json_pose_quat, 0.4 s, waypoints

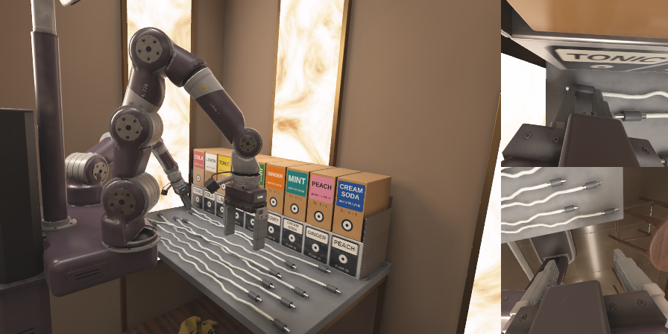R 253 -367 212, 0 0 -100, 0 -100 0, 94. L 599 450 24, 41 -6 -91, -14 -99 0, 29. Base. Camera -192 -848 488, 68 72 -16, 73 -68 5
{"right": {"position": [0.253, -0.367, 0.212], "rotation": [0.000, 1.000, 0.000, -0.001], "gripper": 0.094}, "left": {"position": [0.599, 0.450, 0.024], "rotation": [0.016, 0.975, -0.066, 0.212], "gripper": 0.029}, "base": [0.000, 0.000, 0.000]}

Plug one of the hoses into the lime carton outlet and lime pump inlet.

{"right": {"position": [0.252, -0.367, 0.212], "rotation": [0.000, 1.000, 0.000, 0.000]}, "left": {"position": [0.565, 0.450, 0.025], "rotation": [0.017, 0.975, -0.069, 0.211], "gripper": 0.024}}
